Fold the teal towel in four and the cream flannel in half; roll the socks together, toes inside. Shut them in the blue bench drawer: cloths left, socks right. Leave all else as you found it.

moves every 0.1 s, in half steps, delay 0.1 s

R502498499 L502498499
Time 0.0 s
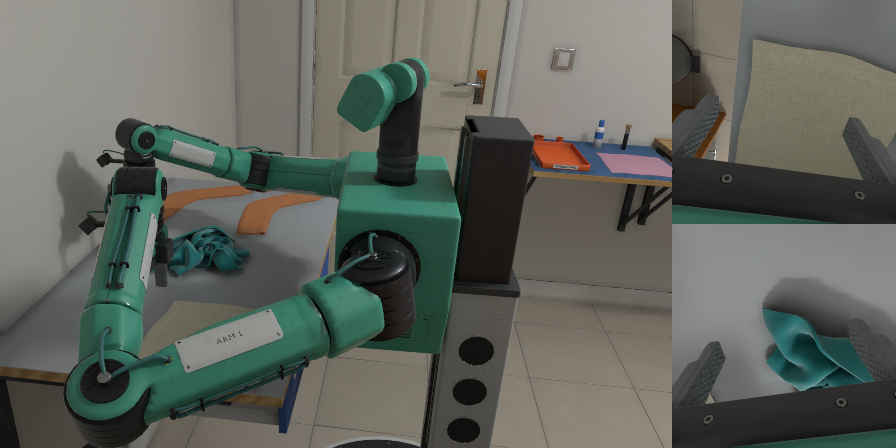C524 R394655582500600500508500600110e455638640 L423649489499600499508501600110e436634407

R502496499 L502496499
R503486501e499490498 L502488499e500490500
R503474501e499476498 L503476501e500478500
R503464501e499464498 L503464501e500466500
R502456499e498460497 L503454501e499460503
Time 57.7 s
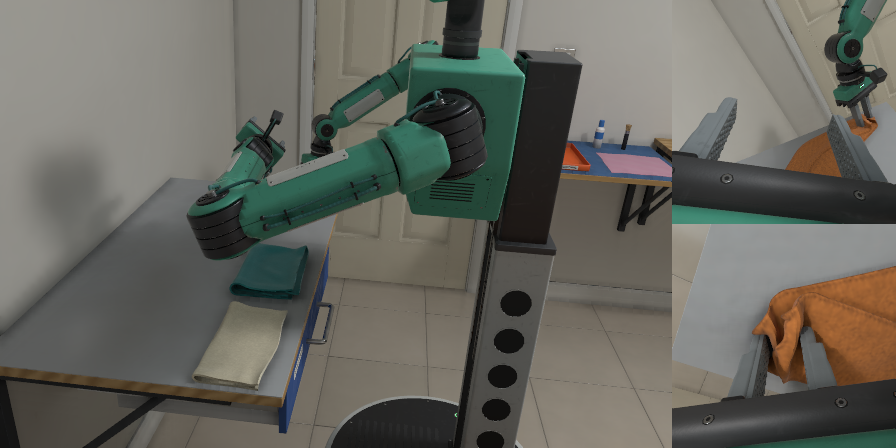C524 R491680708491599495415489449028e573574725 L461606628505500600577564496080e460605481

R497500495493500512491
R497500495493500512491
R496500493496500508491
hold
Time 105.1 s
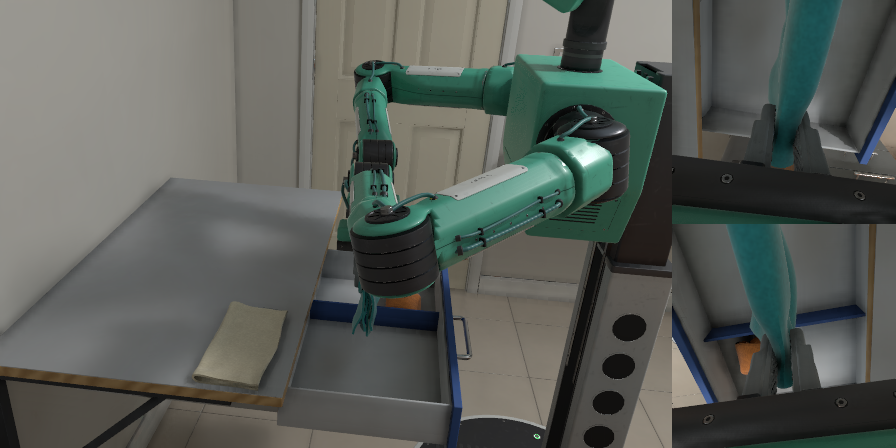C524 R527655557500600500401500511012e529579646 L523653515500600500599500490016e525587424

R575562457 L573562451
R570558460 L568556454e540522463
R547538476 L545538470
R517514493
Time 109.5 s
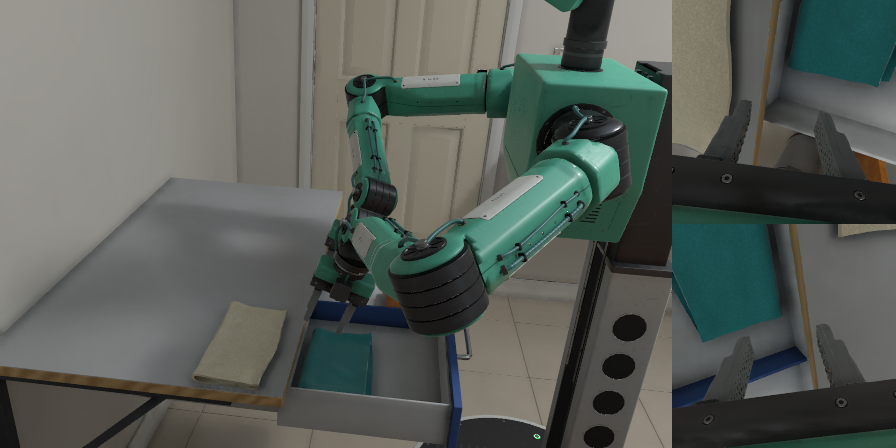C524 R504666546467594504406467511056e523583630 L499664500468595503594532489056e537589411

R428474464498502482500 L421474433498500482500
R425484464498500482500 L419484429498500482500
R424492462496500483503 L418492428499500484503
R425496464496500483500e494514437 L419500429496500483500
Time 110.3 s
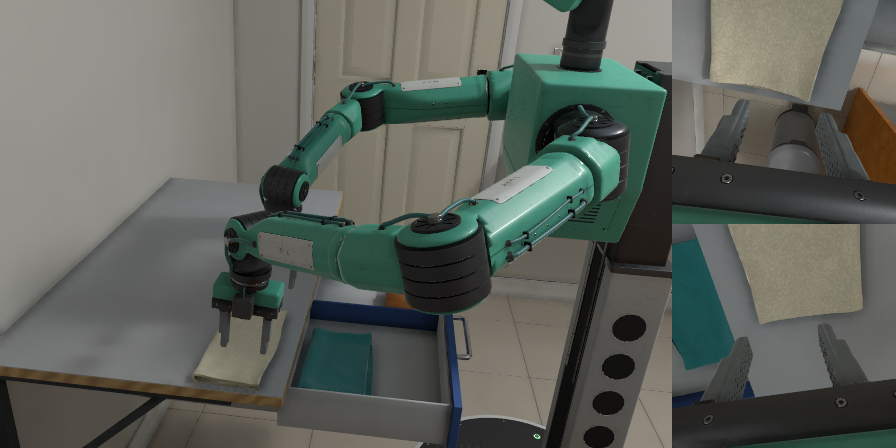C524 R474661531492600502401492513059e521584610 L467659472492600502599508488059e537581410

L505496504498500501500
hold
hold
hold
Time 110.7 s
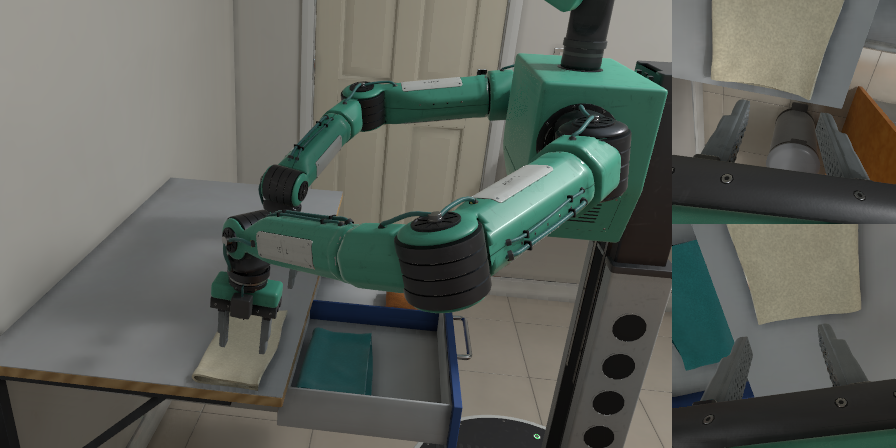C524 R475661531491600501401491513059e521584610 L467659473492600501599508488059e537581410

L503496501
hold
hold
hold
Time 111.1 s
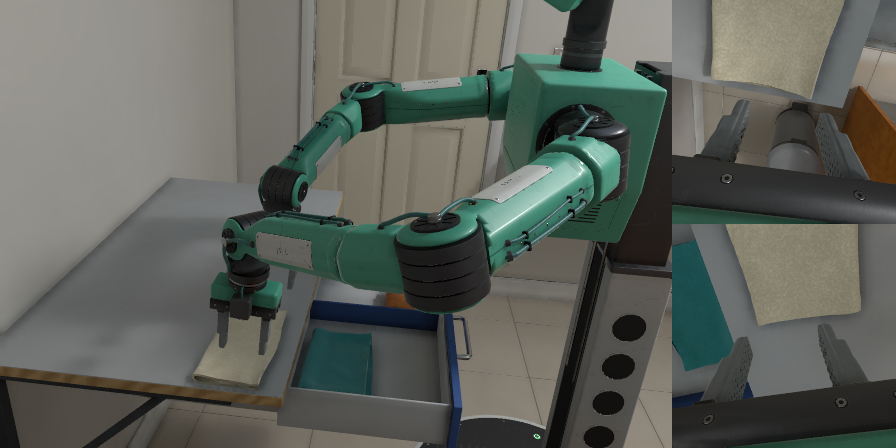C524 R474661531491600502401491513059e521584610 L467659472492600501599508488059e537581410

R502498503 L501498504
R502498506 L502498506
hold
hold
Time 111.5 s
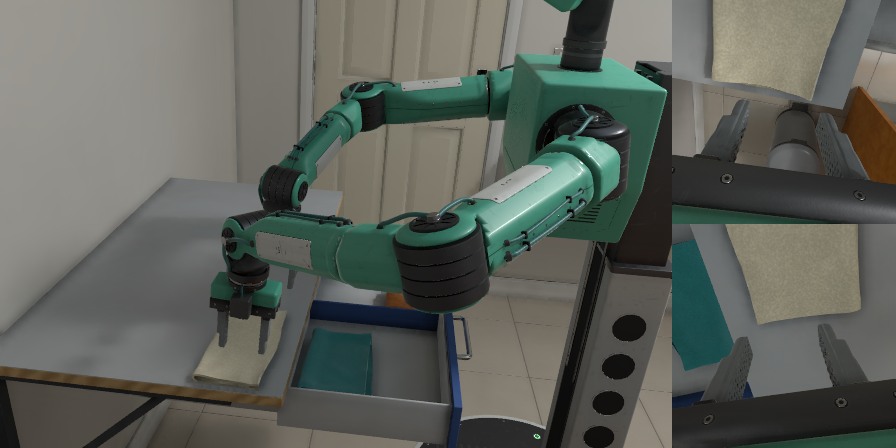C524 R474661531491600502401491513059e521584611 L467659473492600501599508488059e537581410

hold
R504528492 L506526508
R506558484 L510556515
R507572481 L511572517
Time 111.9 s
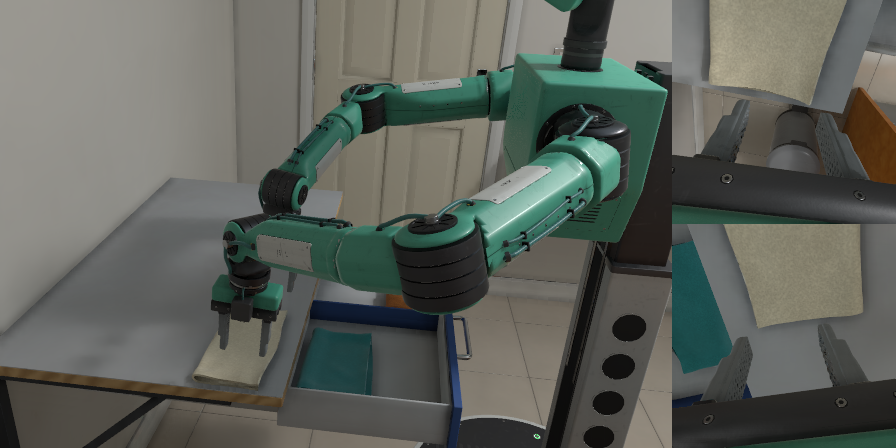C524 R475665530491600502401491513059e521585610 L468663474492600501599508488059e536582410

R503562486 L506564513
R504556492e507532474 L507556510e486522519
R503546498 L506546506
R503528501 L504528502
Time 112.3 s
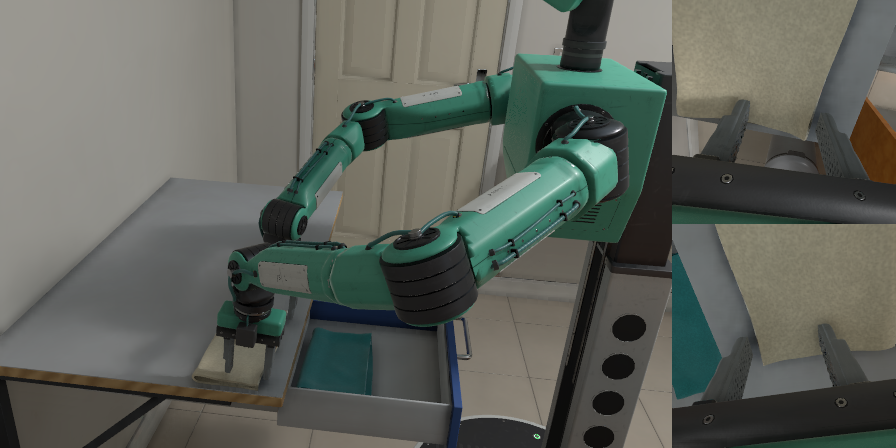C524 R475678528491600502401491513059e522594604 L468676476492600501599508488059e534588414

hold
hold
hold
hold
hold
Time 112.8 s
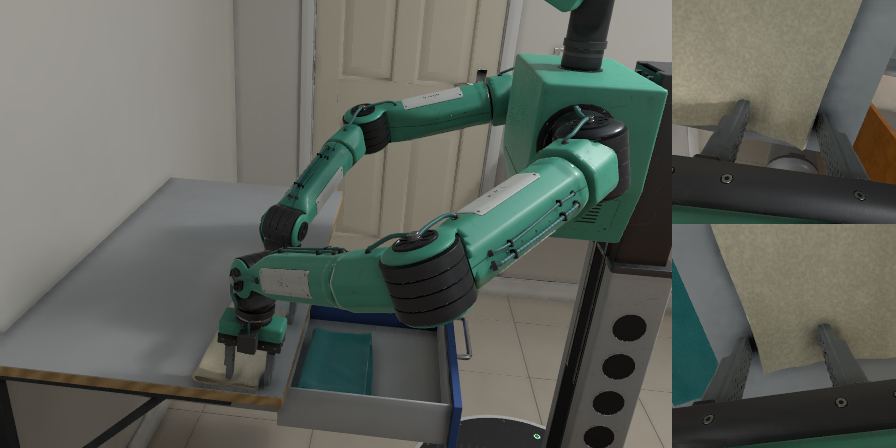C524 R475680528491600502401491513059e523595603 L468679476491600501599509488059e534589414

L501502502
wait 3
R501504502500500500489 L501504502500500500488
R498504501 L497502502
R492502503500500500481 L494502502500500500488
R489502502 L489502502
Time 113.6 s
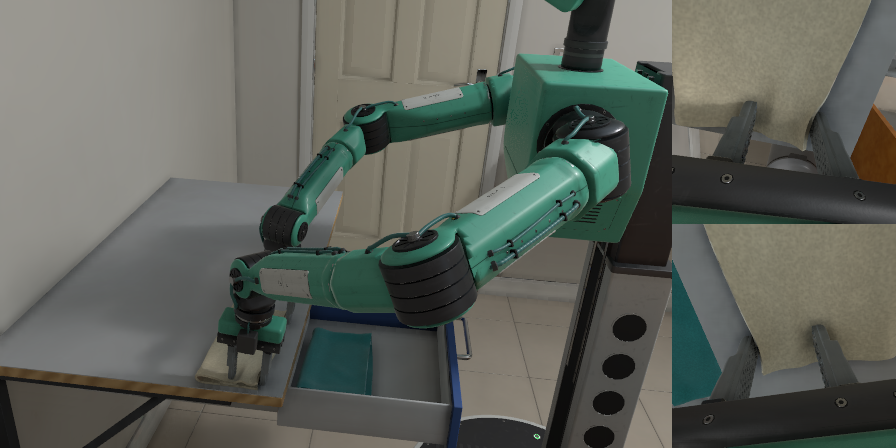C524 R475680528491600502401491513048e523596603 L468679476491600501599509488047e534589414

R489502502498500501490 L489502502500500500490
R488502503499500503500 L489502502499500503500
R489502505502500506490 L491502501501500504490
R489502505501500509500 L489502502500500507500
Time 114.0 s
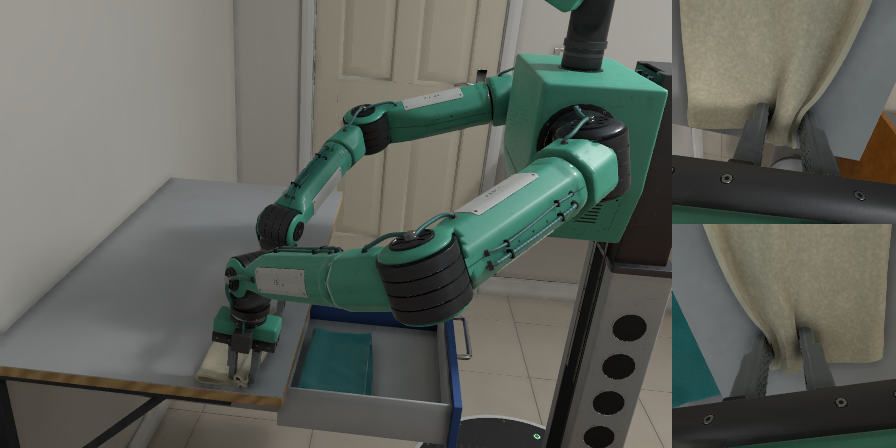C524 R472680528490599501401489513026e523596602 L466679477489599501599511488027e533589415

R489502505501500512491 L488502501501500512491
R487500506501500512491 L489500502501500512491
R489500505502500511495 L491500501501500509494
R492500503502502506495 L493502500500500507494
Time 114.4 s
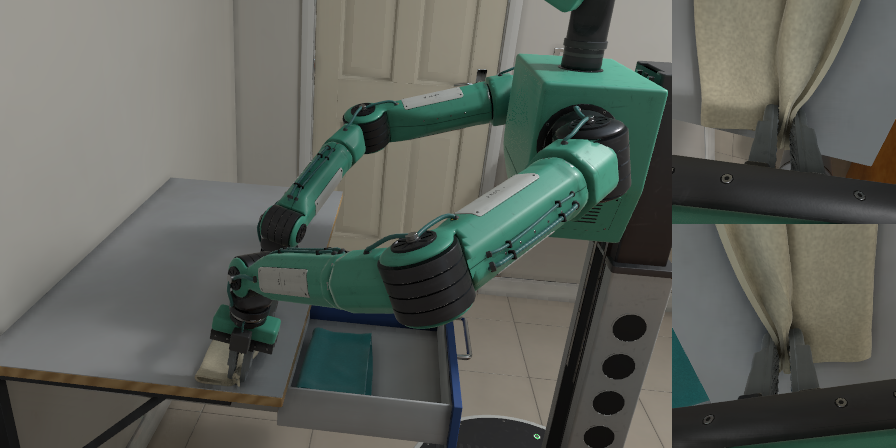C524 R470680528482598502402482512010e523595603 L463678477482598502598518488011e533590415

hold
hold
hold
R503472505499500498500 L502472499501500497500
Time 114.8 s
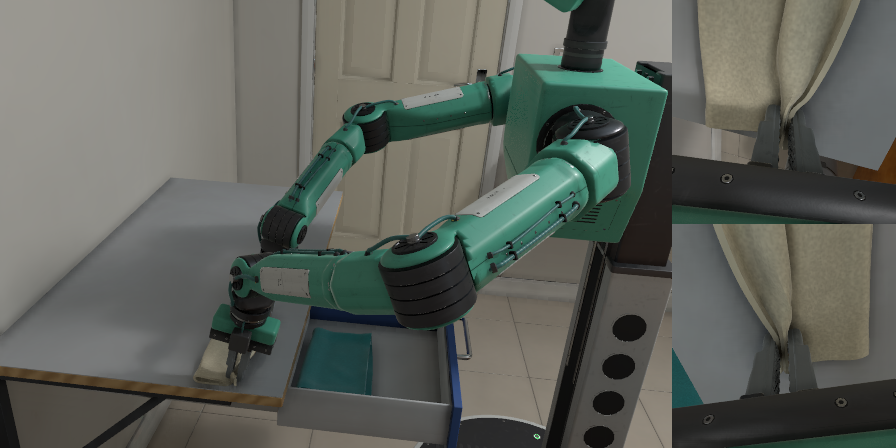C524 R469680528480598503403480513008e523595602 L462678477479598502597521488008e534590414

R507444507 L504444499499500496500
R515428512499500496500 L515428504499500496500
R532428515e492460527 L531428510498502497500
R548434521e495456542 L549434515
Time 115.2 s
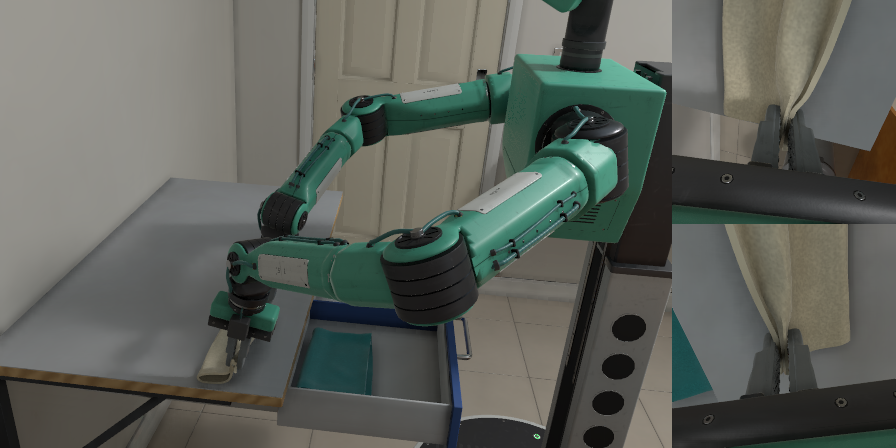C524 R470671529481598502403481513008e522590606 L463670477482598502598518488008e535586413

R562442524 L561442519499500498500
R572452529 L573450523
R579462531 L580460526e518480481
R587478536501498497500 L587476529
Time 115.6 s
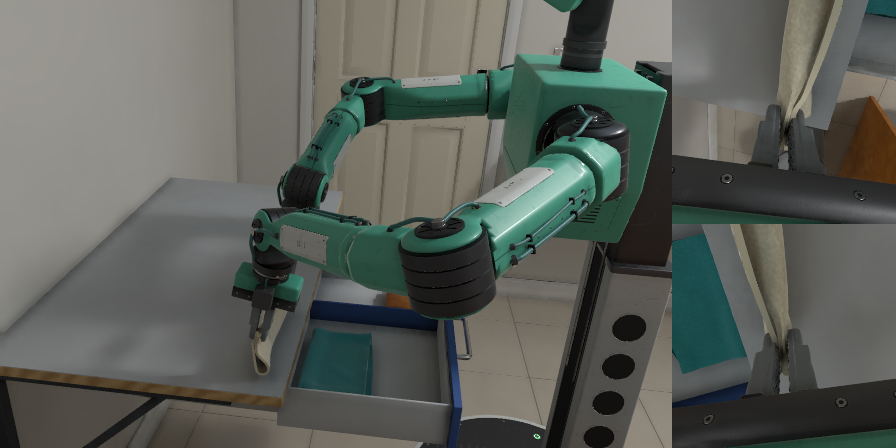C524 R481659533482598502403482513008e521582616 L475658481483598502598517487008e539582408

R589492536 L591492531
R592504537e507494543 L596504532499498498500
R595510537 L596508532
R594512536 L595510530
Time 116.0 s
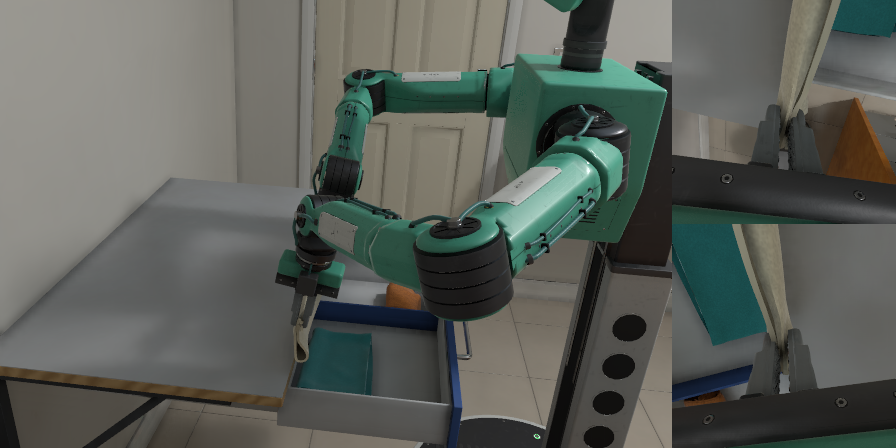C524 R499657539483598501402482512008e522579627 L493655487483598502598517488008e542581405

R591518535 L593514531
R583526534 L587524529
R579536531 L580536526e491522511
R572546529 L574546525
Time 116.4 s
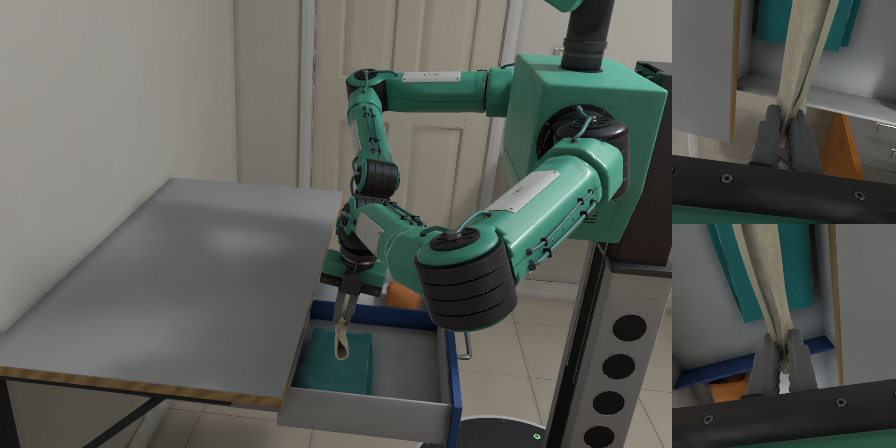C524 R518660546483598502402482512008e524581634 L512659494483598502598517488008e543584405

R567554525500498500500 L568552522
R564558524 L565558521500498500500
R559556523e509536506 L561554519
R540536516 L542536513
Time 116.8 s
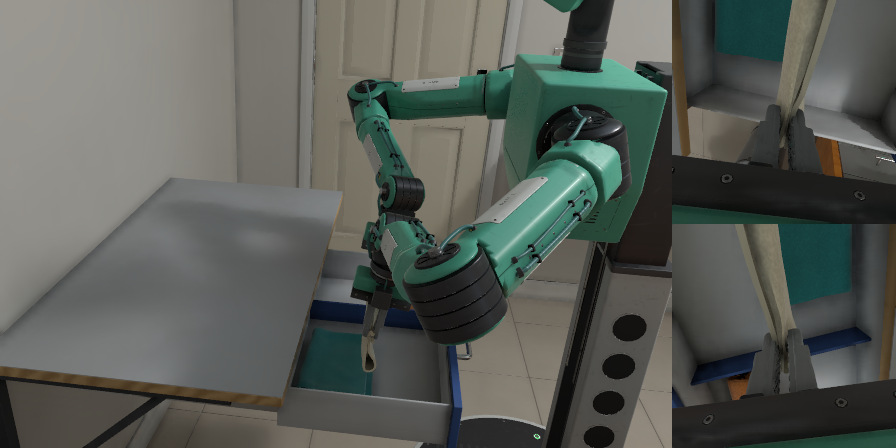C524 R531670550483598501402482511008e526589636 L525669498483599502598517489008e541591408

hold
hold
R502502503
hold
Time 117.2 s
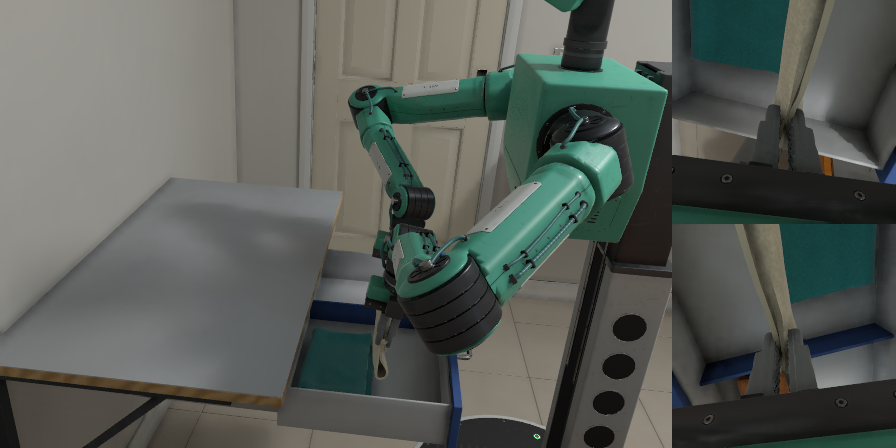C524 R536675552483598501402483511008e527592637 L530674500483599502598517489008e540595410

hold
hold
hold
hold
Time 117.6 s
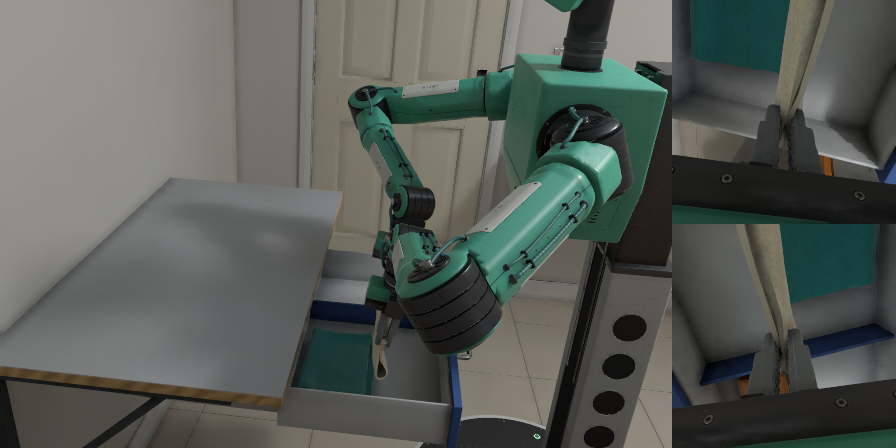C524 R536675552483598501402483511008e527592637 L530674500483599502598517489008e540595410

R501506504 L502504499
R499532503 L500532500499500498500
R498564504501500497500 L497564499
R495580503 L497580499498500497500
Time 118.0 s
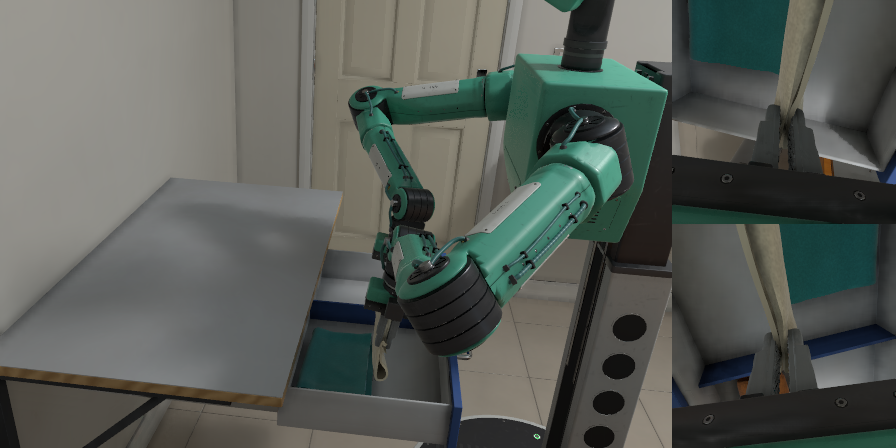C524 R536677552483598501402483511008e527593637 L530676500483599502598517489008e540596410

R498582504499500496500 L497580499499500496500
R506574501500500493500e511540491 L506574498498500494500e493528519
R517568500499500488500e511536491 L518568498498500489500
R532556498498500482500 L533556495497500481500
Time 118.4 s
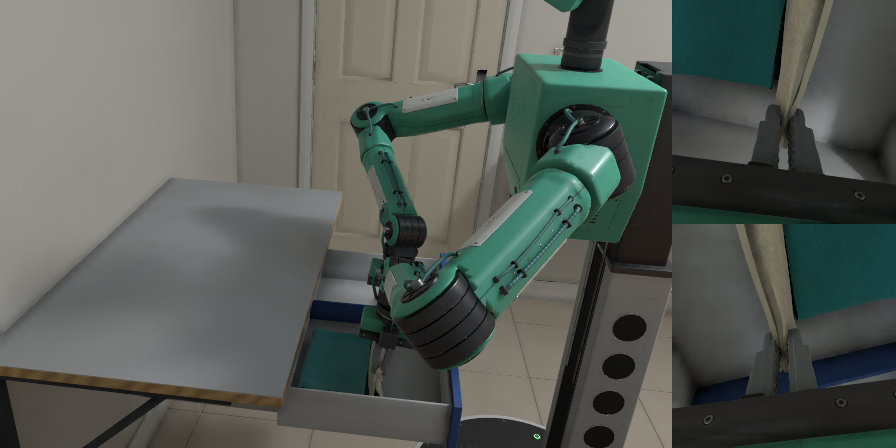C524 R536694552487599501402487511008e529603635 L530692500487599502598513489008e540603414

R547546498498500475500 L546544493498500475500
R554538498497500471500 L554536495495500472500
R555534496497500471500 L558534493496500469500
R555532496498500472500 L553530493495500472500
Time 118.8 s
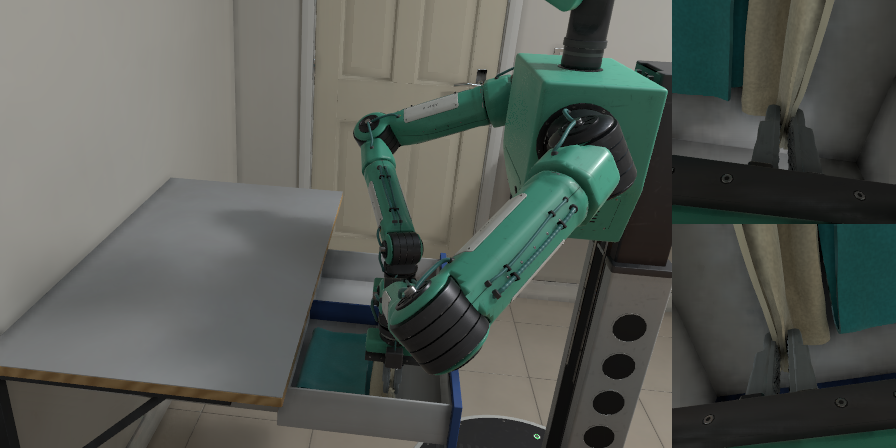C524 R544704551503600499401503511008e532610635 L538702499503600500599497489008e539607416

R548528497499500477500 L549526494496500476500
R531516499498500487500 L534514497
R513506501498500494500 L515506497498500494500
hold
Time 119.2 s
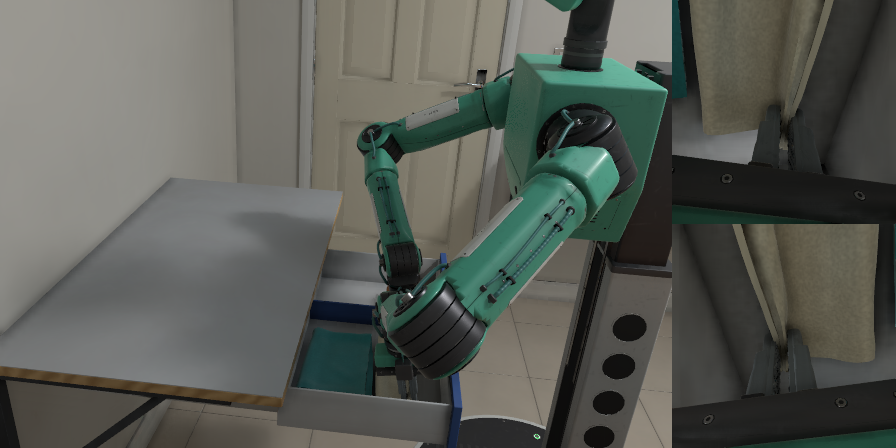C524 R553709550518598498402518511008e535615634 L547708498518598498598482489008e539610418

hold
R504498502500500500507 L503496501500500500507
R504494502500500500519 L503494501500500500519
R504490502 L504490499
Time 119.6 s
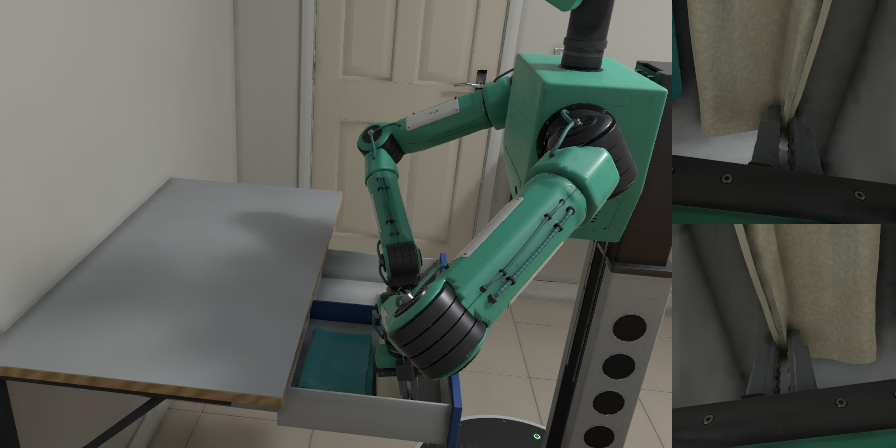C524 R553709550518598497402519511008e535615635 L547708498519598498598481489011e539610418

R506484501502500499504 L504482499500500500504
R507468500e490482499 L506466501
R507448500e486470504 L507448500
R506422501e483454511 L506422501e494462484
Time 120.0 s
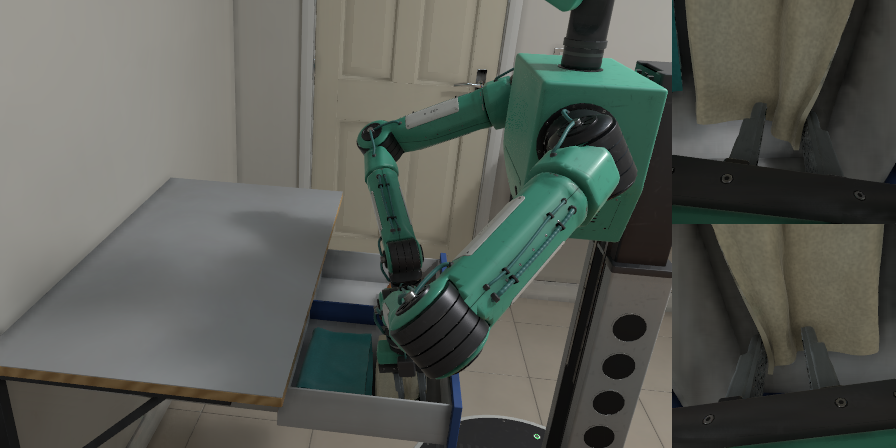C524 R554705550519598498402519511031e534613635 L548704498519598498598481489031e540608416

R504400502500500500503e482444517 L504400502500500500503e493450483
R503392505e482438517 L506392506
R499390513500500500510 L512396511499500498500
R487404535499500503500 L531424532498500494500
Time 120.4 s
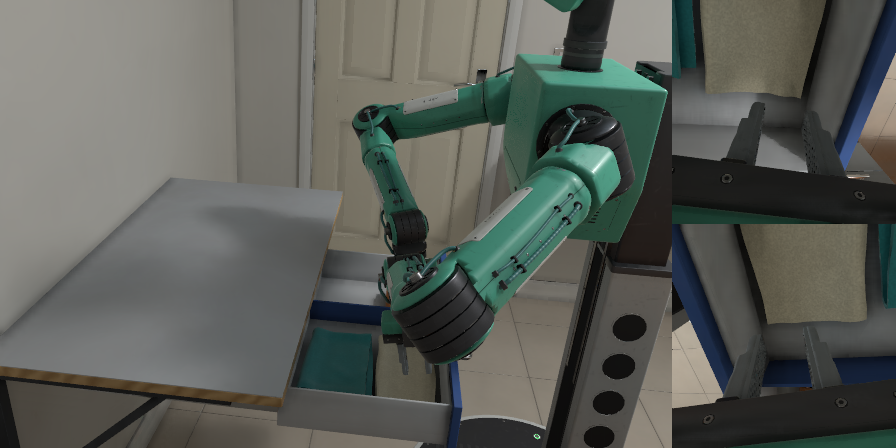C524 R554686550519598498402519511034e530602638 L549685498519598499598481489034e539599412

R474420558502502506512 L552456556498500489500
R463432581503504508500 L571480577497500488500
R458438588501504509512 L580494586497500488500
R456442592501504509500 L580506591499500488500
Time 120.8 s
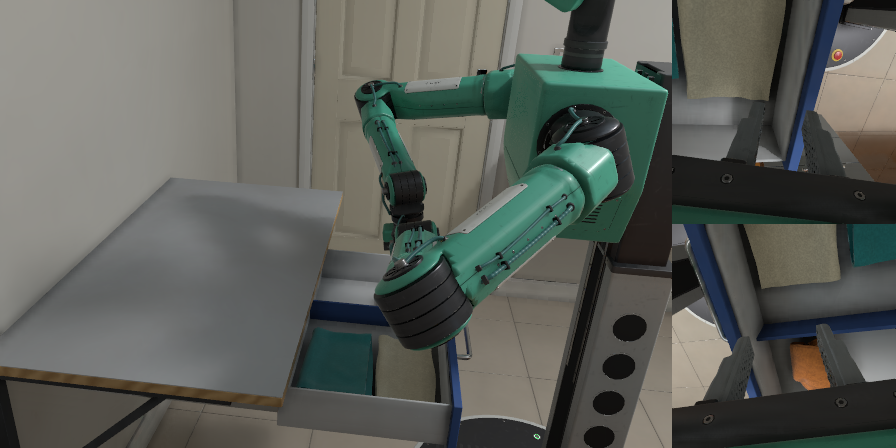C524 R549668561515599498402515513056e532589650 L558674508524597497596476489034e532601420

R456442592501504509512e550436589 L574514592500500493500e459564612
R458442591502504511500 L569522591e469564615
R458442591504504509512 L565532586502500506500e483568618
R456440592504504509500 L564544577503500527500
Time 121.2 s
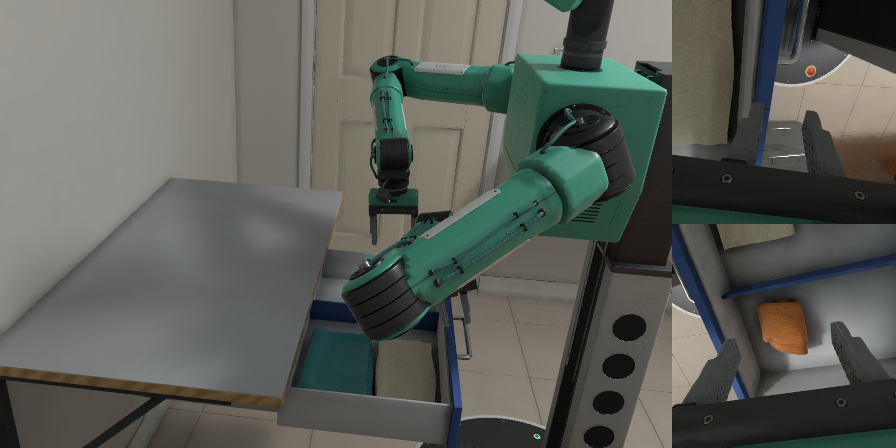C524 R540656580508600498402508516080e542576669 L573677527529596496595471489034e524614444

R455440588501504509508 L558552565505500547500
R463448578501504509500 L543550550509500559500
R472460562502504506500 L526548538509500564500
R483474536502502503500 L511544531509500567500
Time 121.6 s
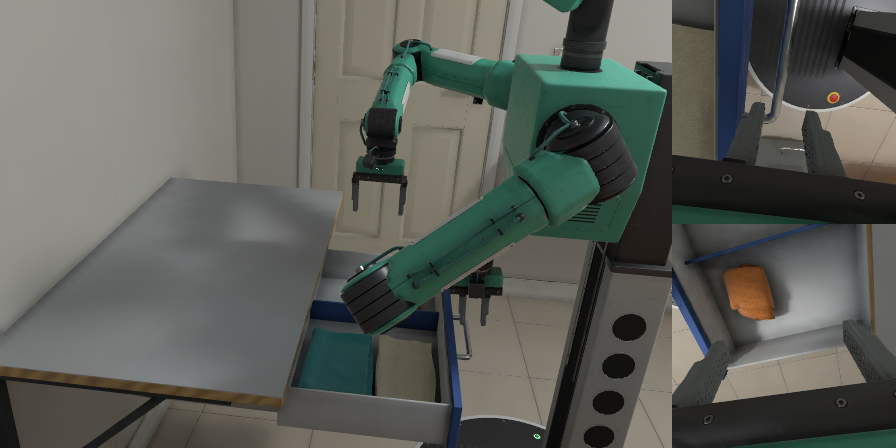C524 R531645598501600499402502519100e557567684 L584687541501600499599499489034e525631470

R490488514 L503540527507500565500
L498536523507500558500e539534590
R501498497 L492538517506500549500
L483544511503502529500
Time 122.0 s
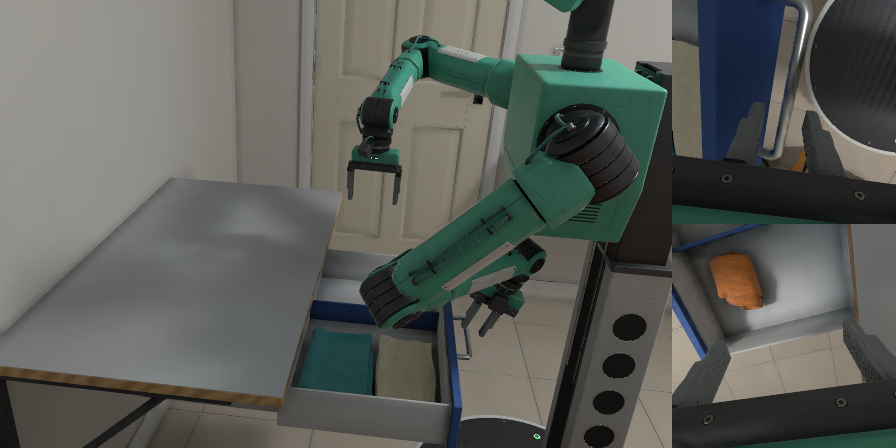C524 R528641604500600499402500520100e562566687 L585696547458590505590543490034e534641491

L477544506
L481528501501500502500
hold
hold
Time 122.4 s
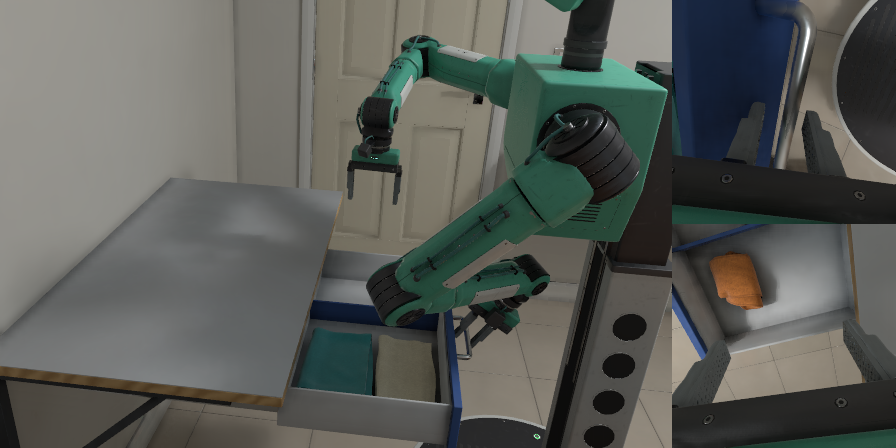C524 R528641604500600500402500520100e561566687 L581704549446584506583554490034e536643495

hold
L502500499
hold
R501500494
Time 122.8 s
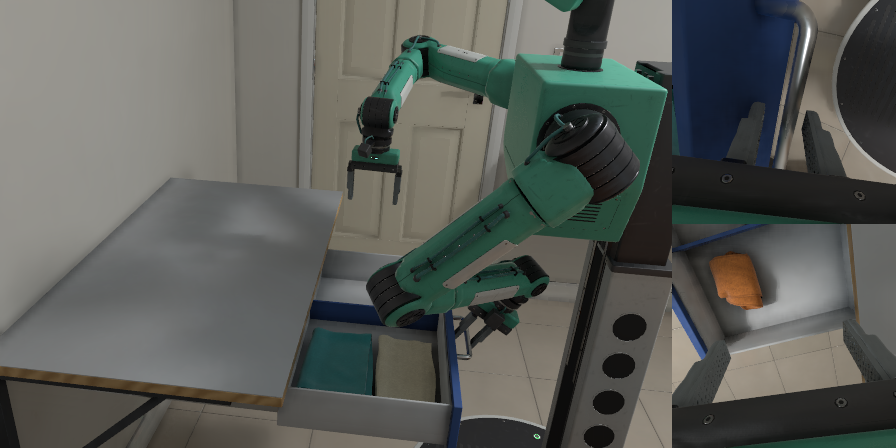C524 R528641604500600500402500520100e561566687 L581705549446584506583554491034e536643495

R503498493
hold
hold
hold
L497498499500500500482
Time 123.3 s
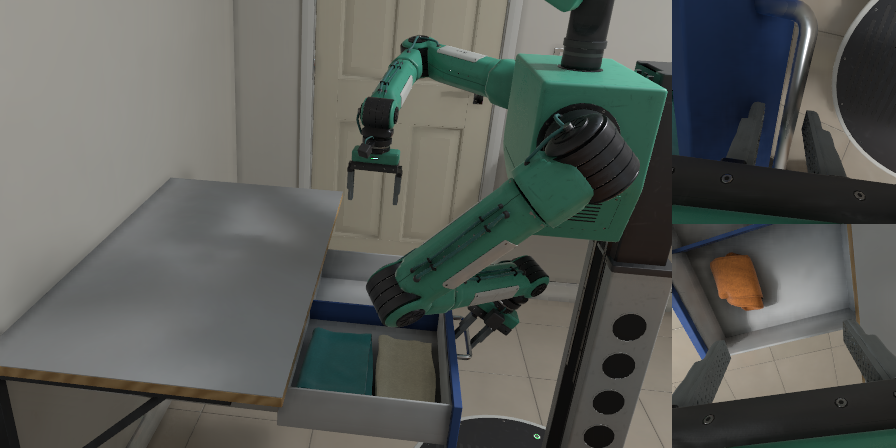C524 R529641603500600500402500520100e561566687 L581705549446584506583554491034e536643495

L490498499
L478500500
L461498502
L434498506e462462482
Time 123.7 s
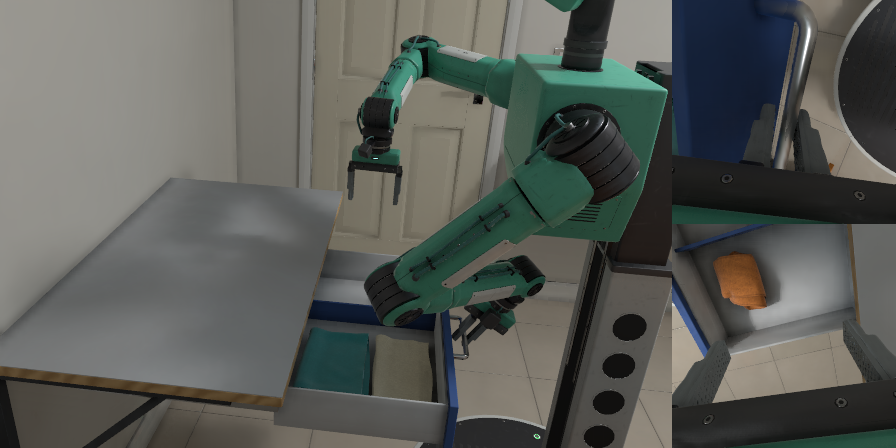C524 R529641603500600500402500520100e561566687 L579705549446584506584554491017e535642494

L409498508e451448477
L393498509e448440470
L387498511e452440467
L382498512e454440468
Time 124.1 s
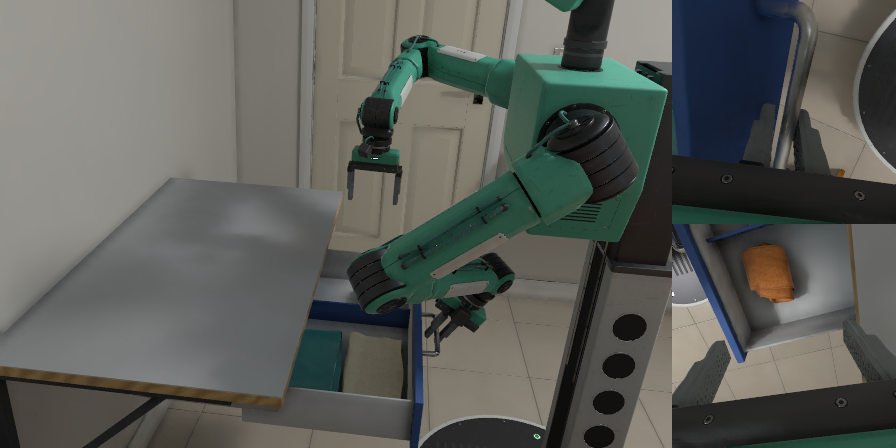C524 R528641603500600500402500520100e561566687 L561705552447584506584554491017e527633489

L382498512e461444471
L382496512e467446472
L382496512e471448474
L384496510e474452479
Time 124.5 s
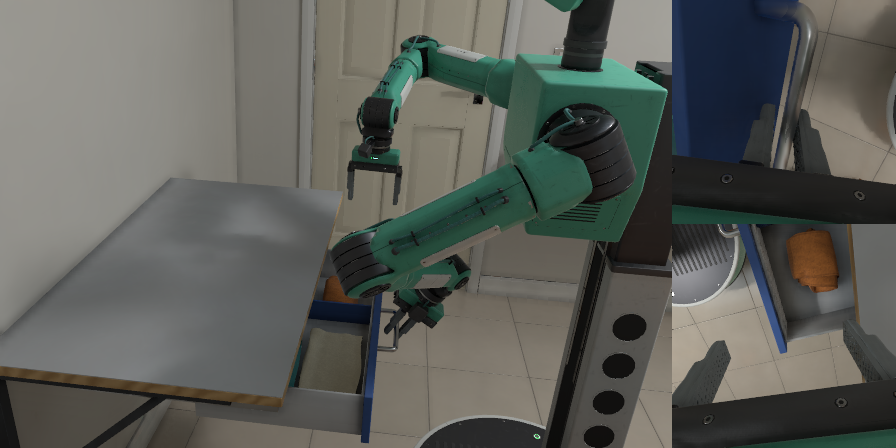C524 R529641603500600500402500520100e561566687 L537705554447584506584554491017e519622483

L387496511e477456484
L393496509e482462488
L405496509e486468493
L422494506
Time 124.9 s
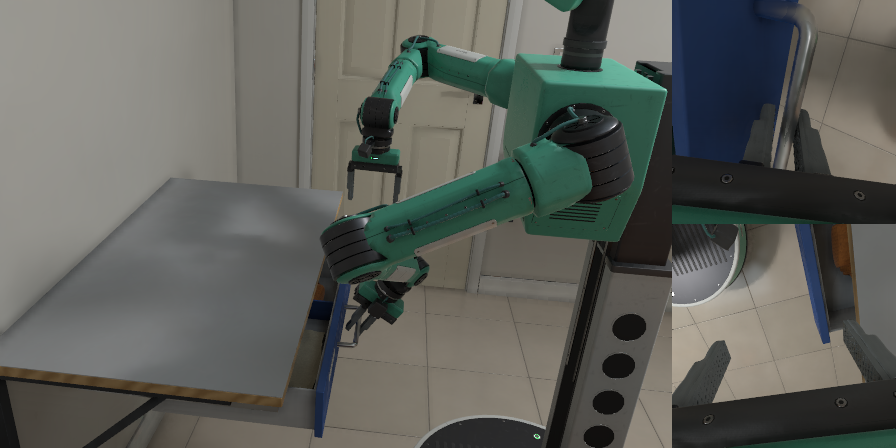C524 R529641603500600500402500520100e561566687 L515705557447584506584554491017e514613480

L437494504
L453494502
L465494502
L477496501
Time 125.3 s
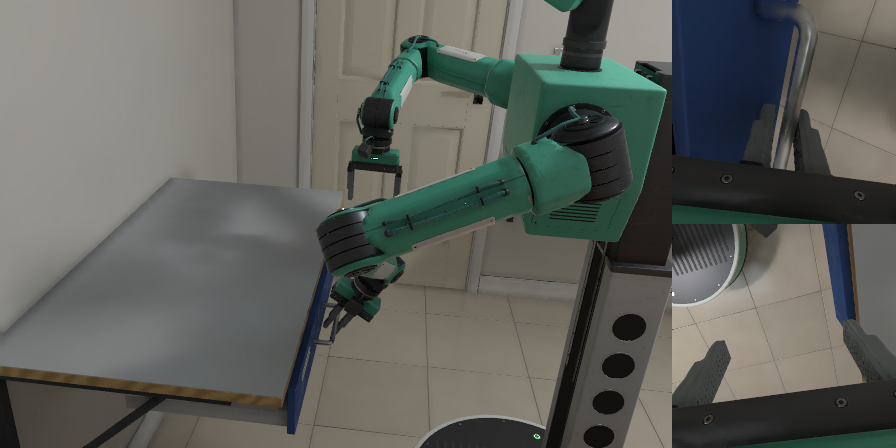C524 R529641603500600500402500520100e561566687 L504705558447584506584554491017e513610479

L481496501
L486496500
L486496500
L490496499
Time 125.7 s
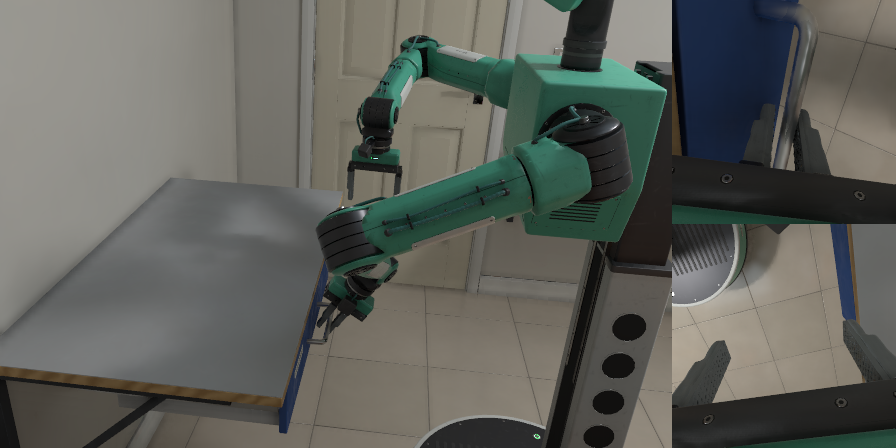C524 R529641603500600500402500520100e561566687 L500705558447584506584554491017e513609479

hold
hold
L497496499499500503511
R501500497 L503494498499500503514
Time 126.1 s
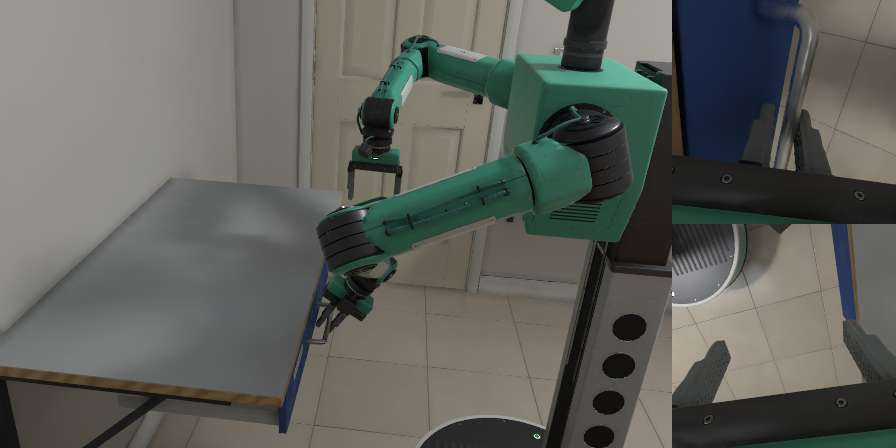C524 R529641603500600500402500520100e561566687 L500705558447584506584554491018e513609479

L518482498
L531466496500500500505e493482497
L537446494e489472495
L540434495500500500512e488468493
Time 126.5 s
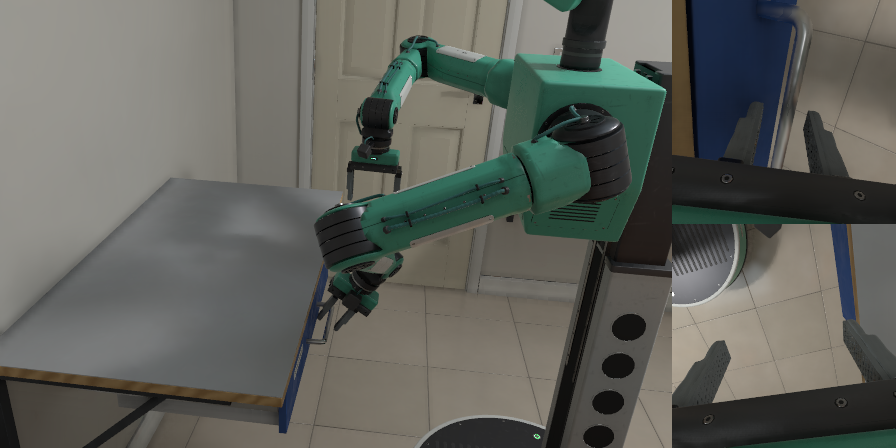C524 R528642603500600500402500520100e561566687 L504700558446584506583554491037e512608479

R502498499 L542424494e489466491
L540414495500500500511e487460492
L542412494e488460493
L539420493e490462499
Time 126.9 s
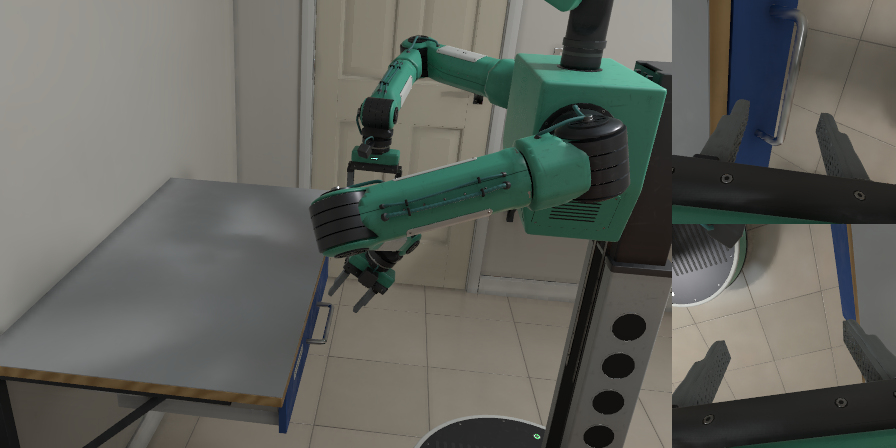C524 R528642603500600500402500520100e561566687 L512684557446584506583554491060e509600477

L525448495e493476497
L511480498
hold
hold
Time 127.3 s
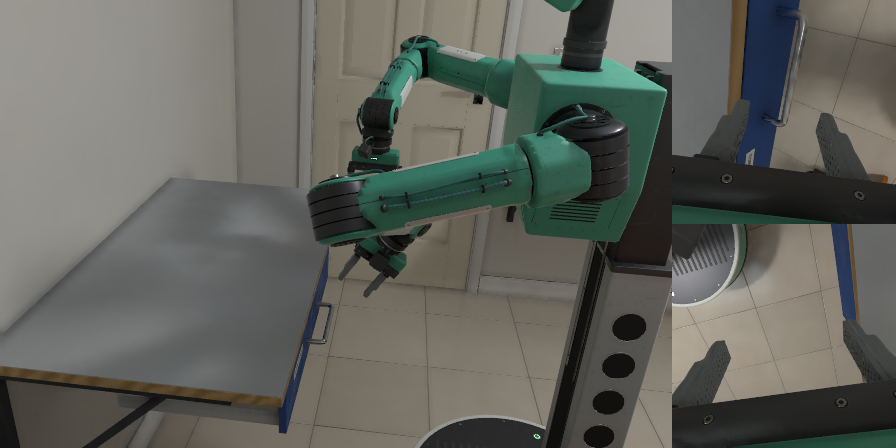C524 R529642603500600500402500520100e561566687 L517675557446584506584554491060e508595476

hold
hold
L502500496
hold
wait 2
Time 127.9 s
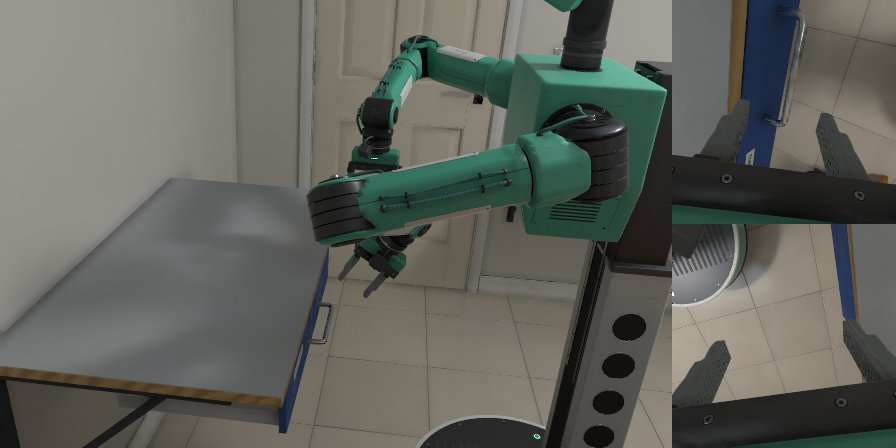C524 R528642603500600500402500520100e561566687 L517675556446584506584554491060e508595476

hold
hold
hold
hold
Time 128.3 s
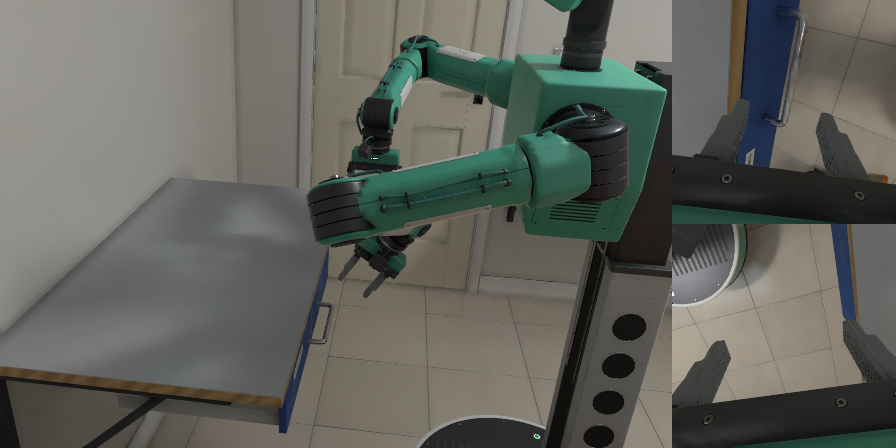C524 R528642603500600500402500520100e561566687 L517675556446584506584554491060e508595476

hold
hold
hold
hold
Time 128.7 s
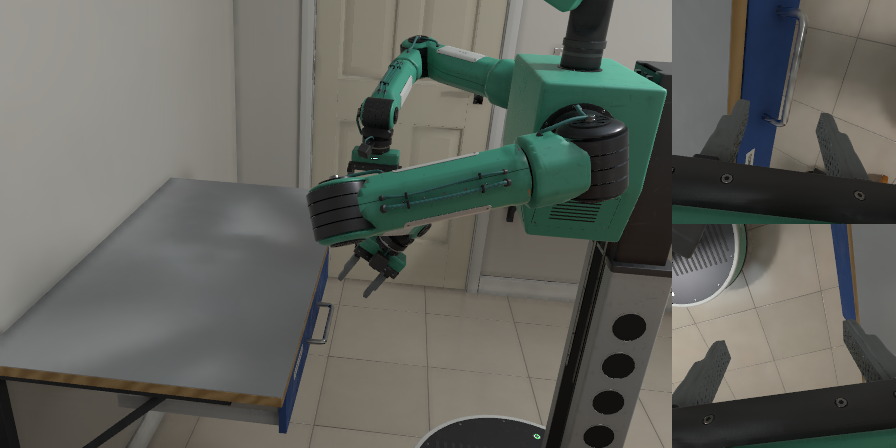C524 R528642603500600500402500520100e561566687 L517675556446584506584554491060e508595476

done
